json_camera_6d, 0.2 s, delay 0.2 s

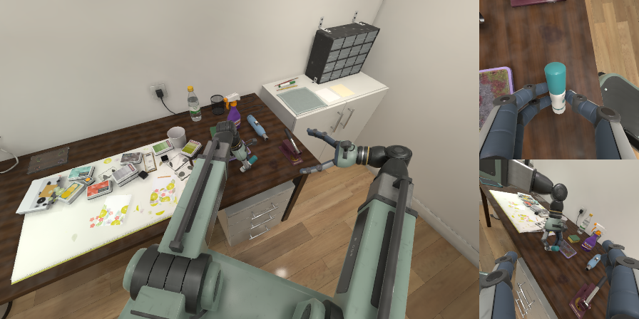R 240 -30 683, -86 -11 50, 26 -94 24, 126, tips 0 -75 146, 12 74 147, -12 74 147. L 37 19 896, 35 52 78, 24 75 -61, 20, tips 0 16 145, 12 -23 146, -12 -18 147. Camera 791, 0 -63 -78
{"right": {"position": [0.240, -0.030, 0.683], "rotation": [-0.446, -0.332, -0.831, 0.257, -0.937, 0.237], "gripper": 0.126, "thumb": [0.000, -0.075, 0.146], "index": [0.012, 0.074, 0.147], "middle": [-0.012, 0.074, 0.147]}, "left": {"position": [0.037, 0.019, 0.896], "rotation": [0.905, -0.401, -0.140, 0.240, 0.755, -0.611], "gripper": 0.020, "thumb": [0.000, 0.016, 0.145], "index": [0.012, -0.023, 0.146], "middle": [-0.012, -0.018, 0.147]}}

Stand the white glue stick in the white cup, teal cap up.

{"right": {"position": [0.240, -0.030, 0.683], "rotation": [-0.446, -0.332, -0.831, 0.257, -0.937, 0.236], "gripper": 0.126, "thumb": [0.000, -0.075, 0.146], "index": [0.012, 0.074, 0.147], "middle": [-0.012, 0.074, 0.147]}, "left": {"position": [0.022, 0.019, 0.892], "rotation": [0.743, -0.536, -0.401, 0.230, 0.767, -0.599], "gripper": 0.005, "thumb": [0.000, 0.010, 0.143], "index": [0.012, -0.021, 0.145], "middle": [-0.012, -0.008, 0.144]}}
